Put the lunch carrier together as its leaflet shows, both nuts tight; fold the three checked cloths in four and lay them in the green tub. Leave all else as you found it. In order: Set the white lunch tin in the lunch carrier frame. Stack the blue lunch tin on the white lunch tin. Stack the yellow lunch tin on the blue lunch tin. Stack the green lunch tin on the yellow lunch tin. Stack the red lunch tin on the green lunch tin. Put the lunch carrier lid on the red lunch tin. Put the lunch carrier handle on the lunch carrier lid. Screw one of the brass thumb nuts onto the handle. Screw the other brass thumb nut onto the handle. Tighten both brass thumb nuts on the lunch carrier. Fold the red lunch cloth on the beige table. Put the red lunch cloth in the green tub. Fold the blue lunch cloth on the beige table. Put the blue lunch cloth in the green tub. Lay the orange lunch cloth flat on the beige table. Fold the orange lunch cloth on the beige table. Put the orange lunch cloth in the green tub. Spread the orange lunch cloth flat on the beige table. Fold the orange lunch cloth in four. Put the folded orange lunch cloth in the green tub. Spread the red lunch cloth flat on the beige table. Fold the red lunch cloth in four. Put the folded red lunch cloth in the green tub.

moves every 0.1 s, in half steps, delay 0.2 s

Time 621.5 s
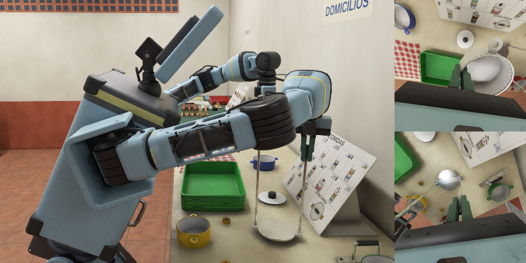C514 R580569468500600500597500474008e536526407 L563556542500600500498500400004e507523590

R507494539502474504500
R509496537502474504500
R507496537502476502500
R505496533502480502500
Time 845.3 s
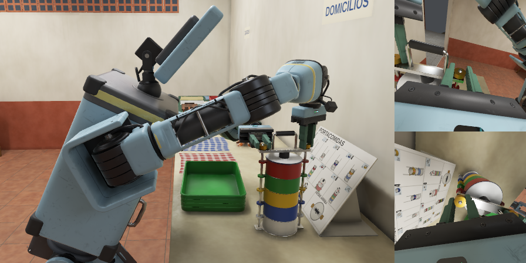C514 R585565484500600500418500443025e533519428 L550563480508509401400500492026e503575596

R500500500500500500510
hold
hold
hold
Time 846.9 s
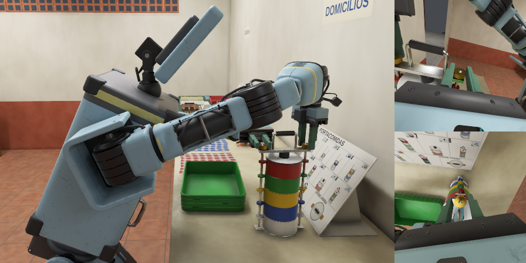C514 R585564484500600500544500410035e534522428 L550563480508509401400500492026e503575596

R500500500500414500500e500502500
R500500500500446500500
hold
R500498500500498500500
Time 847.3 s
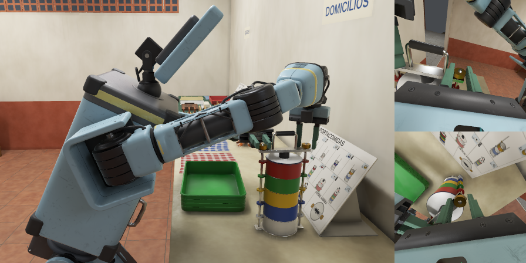C514 R585565484500600500590500457035e535524428 L550563480508509401400500492026e503575596

R500500500
R500500500500500500481
hold
hold
hold
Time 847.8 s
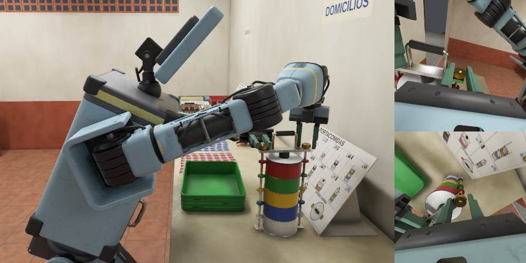C514 R585565484500600500591500458027e535524428 L550563480508509401400500492026e503575596

hold
R500502500
R500502500500522500500
R500502500500558500500
R500502500500584500500
R500502500500592500500e498490502
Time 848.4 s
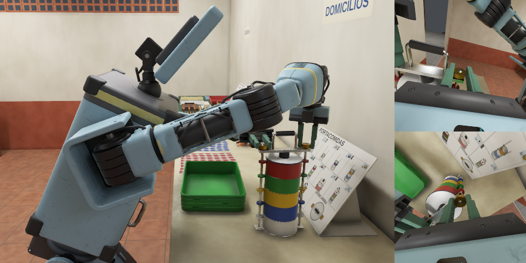C514 R585565484500600500585500447026e535524428 L550563480508509401400500492026e503575596

R500502500498592500500
R500502500498592500500
R500502500500592500500
R500502500500592500500e496490500
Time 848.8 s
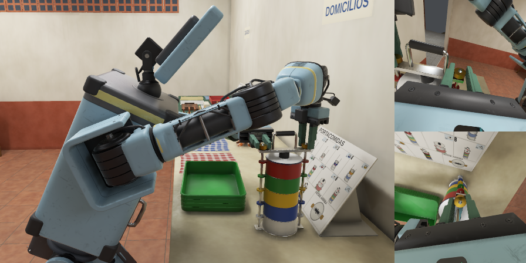C514 R585565484500600500540500408026e534522428 L550563480508509401400500492026e503575596

R500502500498592500500
R500502500498592500500
R500502500500592500500
R500502500500592500500e498490504
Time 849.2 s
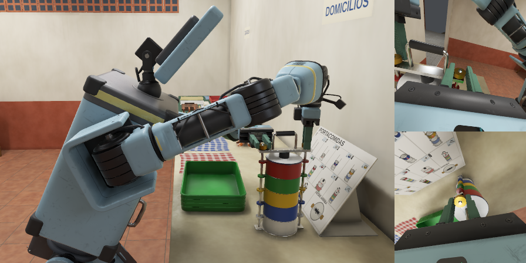C514 R585565484500600500463500407026e534521428 L550563480508509401400500492026e503575596

R500502500500572500500
R500502500500534500500
R500502500500508500500
hold
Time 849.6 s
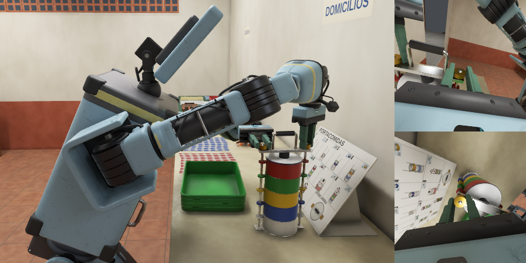C514 R585565484500600500418500442026e533519428 L550563480508509401400500492026e503575596

hold
hold
R500502500500500500510
R500502500500500500509
hold
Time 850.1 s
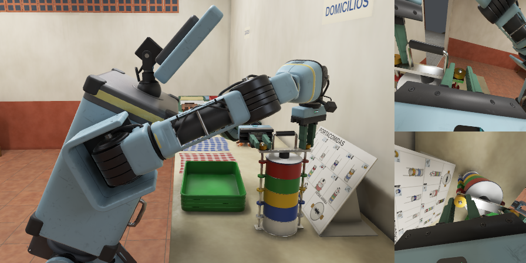C514 R585565484500600500418500443026e533519428 L550563480508509401400500492026e503575596

R500498500500498500500
R500498500500492500500
R500498500500460500500
R500500500500426500500
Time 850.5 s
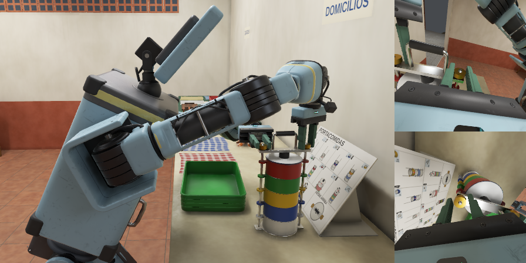C514 R585565484500600500418500443035e533519428 L550563480508509401400500492026e503575596

R500500500500412500500e502504500
R500500500500408500500
R500500500500408500500
R500502500500408502500e502508502
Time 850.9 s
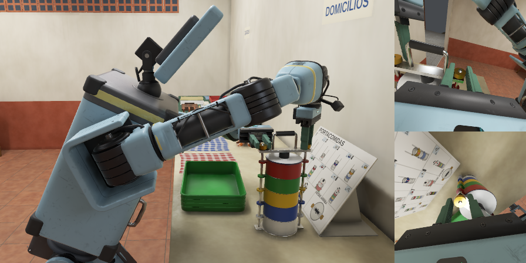C514 R585565484500600500452500412035e534520428 L550563480508509401400500492026e503575596

R500500500500408500500
R500498500500408500500
R500500500500408500500
R500502500500408500500e502504500
